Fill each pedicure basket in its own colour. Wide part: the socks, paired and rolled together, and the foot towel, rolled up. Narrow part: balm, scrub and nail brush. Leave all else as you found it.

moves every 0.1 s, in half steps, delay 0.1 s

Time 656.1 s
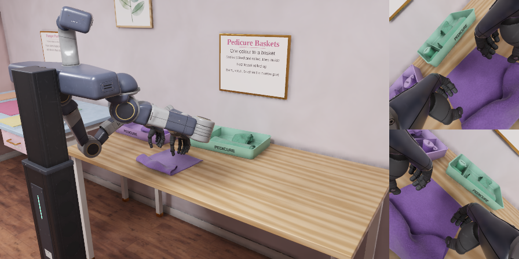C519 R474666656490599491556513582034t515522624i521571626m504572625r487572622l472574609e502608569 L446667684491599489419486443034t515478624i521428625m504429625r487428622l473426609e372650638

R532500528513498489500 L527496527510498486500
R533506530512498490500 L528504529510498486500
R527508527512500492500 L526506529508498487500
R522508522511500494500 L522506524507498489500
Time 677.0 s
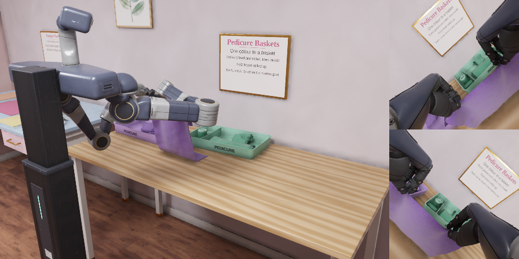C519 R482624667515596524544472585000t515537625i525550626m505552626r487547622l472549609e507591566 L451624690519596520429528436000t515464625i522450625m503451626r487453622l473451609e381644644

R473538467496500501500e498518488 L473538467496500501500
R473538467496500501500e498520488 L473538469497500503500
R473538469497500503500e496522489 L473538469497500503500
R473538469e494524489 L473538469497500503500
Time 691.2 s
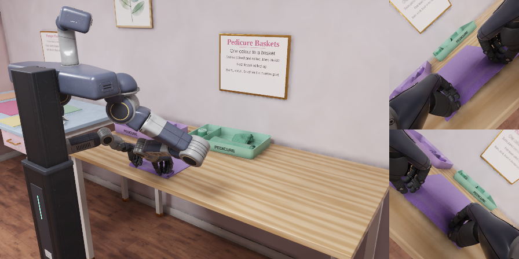C519 R456682632508598517546481587003t515537625i521555626m504555626r487553621l472558609e496621548 L424682657515598512427519435002t516463625i521446626m503445626r487447621l472444609e327650601

Rt500506500i500493498r501495500 L495504497t499493499m501502499r500505500l500505500
Rt500507499m500496499l500495500 Lt500492499r500504500l500505500
R499502496t500508499m500499499l500495500 Lt500492499
Rt500508499 Lt500494498m500504498
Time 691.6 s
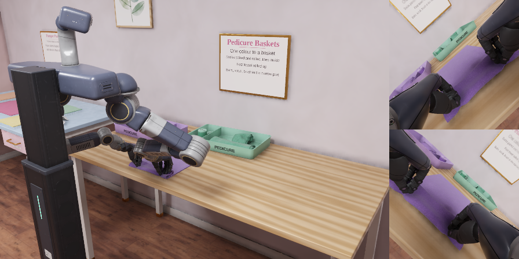C519 R456681632508598517545481587000t515539625i521549625m503552626r488548622l472552609e496621548 L424682657515598512427519435000t515459625i522451625m504446626r487452622l472450609e327650601

Rt501510496i499496499m501495498 L497504499t501487495i499507498m500506498
R499504498t502519492i499491497m501492497 Lt502479490i498512495m500509496
Rt503525488i498487494m501491496 Lt503476489i498513494
Lm501507497
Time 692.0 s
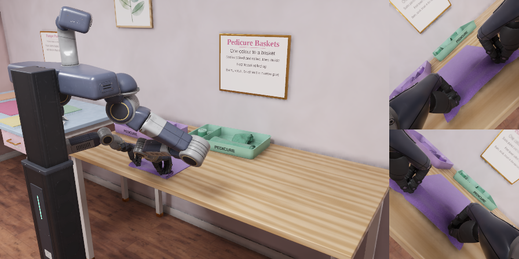C519 R456681632508598517545481587000t514544624i522550626m504549625r488548622l472549609e497621548 L424682657514598512427519435000t513456624i521451625m504450624r488453622l472451609e327650601

R499502498i498487494m500494497 L496502499i498512495
Rt504520491
Rm501494497
Li501514494
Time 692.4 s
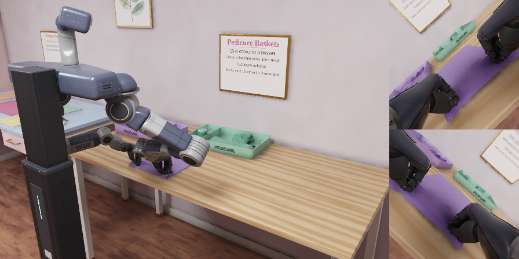C519 R456681632508598517546481587000t514547623i523550625m503548625r488548622l472549609e497621548 L424682657514598512427519435000t511455623i518450625m504449625r488453622l472451609e327650601

L498504501t506479491
hold
hold
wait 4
R497488497501500497500 L497488497503500497500
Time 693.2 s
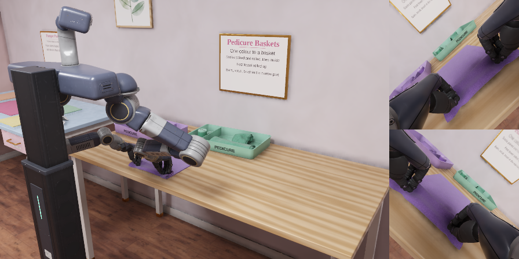C519 R456681632508598517546481587000t514548623i523550625m504548625r488548622l472549609e497621548 L424682657514598512427519435000t512454623i519450625m504449625r488453622l472451609e327650601

R494478495505502494500 L494476495505500496500
R497482497 L496482495505500496500
hold
L497498499
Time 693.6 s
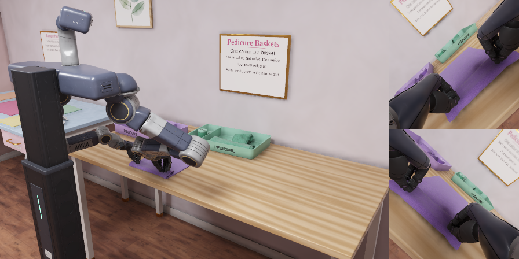C519 R455678632511598519546478586000t514548623i523550625m504548625r488547622l472549609e496622547 L424679656516597515427522435000t512454623i519450625m504449626r488453622l472451609e326649600

L498498501
Rt502507497i497494497m500499499r500503500l500502500 Lt504491497i501506498m500504498r500496500l500497500
Rl500504500 Ll500496500
R495496497503498497500t502503498i498496498m500502499r499506500l500506501 L497496497502500499500t504495498i501502499m500501499r500494500l499495500
R494490494505498496500t501491501i499505500m500509501r500508500l499509501 L494490494505500496500t503507500i500492500m500491500r500492500l499490501
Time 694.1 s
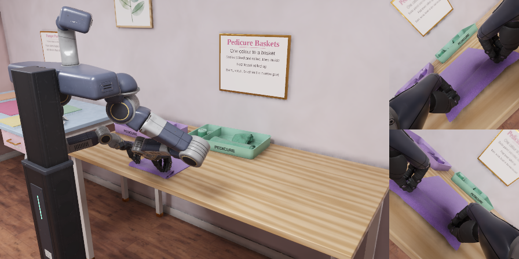C519 R456678632511598519546478586000t514547623i522552626m504549625r488549622l472551609e496621547 L424678656516597515427522435000t512454623i521449626m504449626r488450622l472449609e326649600

R493488492507500496500t501479501i500514501m499514501r500517501l500515500 L493488492506500494500t502519501i501484500m499484500r500483501l500483500
R493488492508500493500t500477502i500515501m499518502r500513500l501516499 L493488492506500494500t501522501i501484501m500487500r500487500
R491488492508500493500i500513500m500513500 L494488494506500494500t500517501i500487500m500489500l501491499
R491488492506500494500r500506499l501506500 L494488494507498496500r500494499l501495500
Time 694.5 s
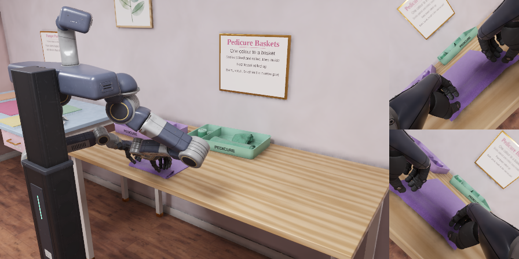C519 R455676631514596524544472585016t515531624i522563627m503562626r488564622l472565609e496622546 L423676655520596519428527436018t515469624i522436626m503436625r488436622l472434610e323647598

R494492494505500496500t500498500i499502499r500504500 L494490495507498496500t501502500i499498499r500496500
Rl500501500
hold
hold
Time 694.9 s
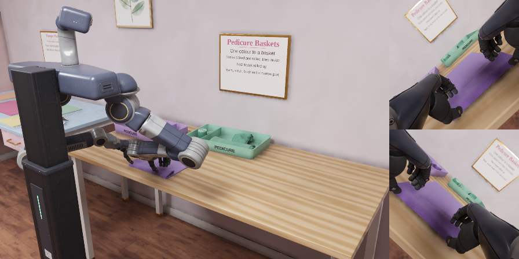C519 R454674630517595527543468584030t515524624i521569626m504569625r488569621l473571609e496622546 L422674655522595523430532437030t515476624i521431625m503431625r488431622l473429610e320645596

hold
R500512500496500501500 L499514498497502503500
R501524502495500504500 L499526498493502504500
R501530502495500504500 L500530500493502504500
R501528502495500504500 L500528500495500504500
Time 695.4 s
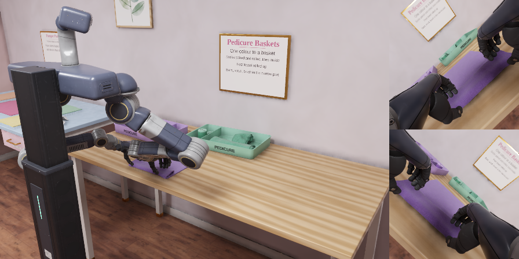C519 R454677630516595525544470585030t515524624i521569626m504569625r488569622l473572609e495623546 L422677654521596521428529437030t515476624i521431625m503431625r488430622l473429610e321646597

R500516500497500503500 L498518501497500503500
R497504499
hold
hold
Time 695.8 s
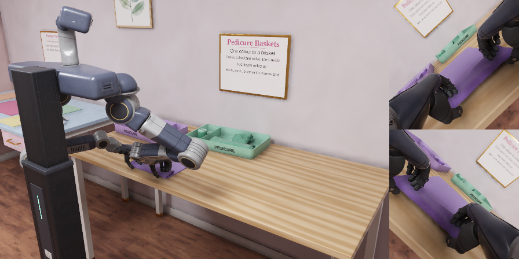C519 R454681630514596523544473585030t515524624i521569626m504569625r488569622l473572609e495623546 L422681655519597518428526436030t515476624i521431625m504431625r488430622l473429610e322647597

hold
L499500498
R500500500 L500502500
R500502500 L500504500
hold
R497500499 L500502500
